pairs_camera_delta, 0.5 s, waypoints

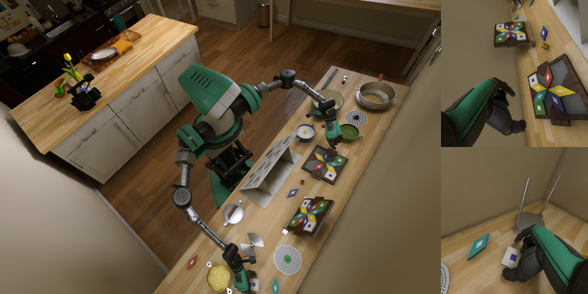R 160 651 1023, 61 49 63, -14 84 -52, 42, tips 15 7 124, 15 86 125, 7 43 74, -10 41 66, -21 39 60. L 630 -27 1192, 60 53 60, 25 -84 49, 39, tips 15 -10 124, 15 -84 125, 6 -43 74, -10 -41 66, -22 -39 59. Base. Camera 1260, -19 -54 -82

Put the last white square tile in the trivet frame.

R: position x=-3 y=+9 z=+16 rotation rx=+0.4 ry=+0.9 rz=+1.5 grip=-2 thumb thumb_x=+0 thumb_y=+2 thumb_z=+0 index index_x=+0 index_y=-2 index_z=+0 middle middle_x=+0 middle_y=+0 middle_z=+0 ring ring_x=+0 ring_y=+0 ring_z=-1 little little_x=+1 little_y=+0 little_z=+0 | L: position x=+0 y=+0 z=+0 thumb thumb_x=+0 thumb_y=+0 thumb_z=+0 index index_x=+0 index_y=+0 index_z=+0 middle middle_x=+0 middle_y=+0 middle_z=+0 ring ring_x=+0 ring_y=+0 ring_z=+0 little little_x=+0 little_y=+0 little_z=+0 | base forward=+0 left=+0 turn_left=+0.0
